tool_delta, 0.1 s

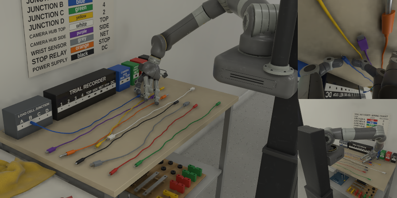R -23 754 1782, -36 90 -25, 42 -8 -91, 21, tips 0 -23 157, 30 125 157, 0 21 160, -30 124 157. Base. Camera 761, 1 40 92, 100 -3 0

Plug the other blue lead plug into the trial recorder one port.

R501500501500500500501t500500500i500500500m500500500 B500500500
